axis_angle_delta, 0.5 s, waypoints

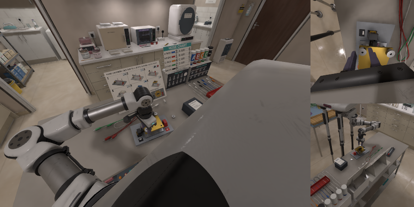R 488 -234 104, 0 0 -100, 100 -4 0, 36. Base. Camera 230 -56 591, 53 -49 -69, -68 -73 0

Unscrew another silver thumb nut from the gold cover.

position: -0.1 0.0 -1.3; rotation: -0.59 -0.10 -0.80 0.1
base: 0.0 0.0 0.0
